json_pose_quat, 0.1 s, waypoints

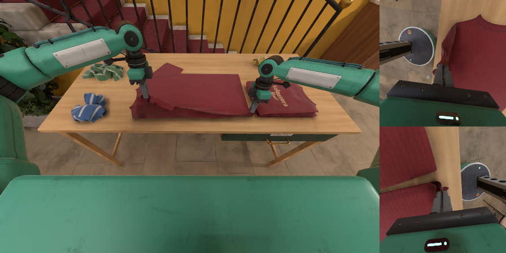R 545 -318 891, -22 1 -97, -97 0 22, 4. L 533 189 1002, -19 0 -98, 98 -1 -19, 3. Base. Head 0 57. Camera 125 -1 1388, 54 0 -84, 0 -100 0
{"right": {"position": [0.545, -0.318, 0.891], "rotation": [0.078, 0.701, -0.704, -0.082], "gripper": 0.004}, "left": {"position": [0.533, 0.189, 1.002], "rotation": [0.069, -0.708, -0.699, 0.068], "gripper": 0.003}, "base": [0.000, 0.000, 0.000], "head": [0.002, 1.001]}

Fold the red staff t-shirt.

{"right": {"position": [0.555, -0.318, 0.890], "rotation": [0.080, 0.700, -0.705, -0.084], "gripper": 0.003}, "left": {"position": [0.568, 0.189, 0.999], "rotation": [0.068, -0.708, -0.700, 0.066], "gripper": 0.002}, "base": [-0.001, 0.000, 0.000], "head": [0.006, 0.984]}
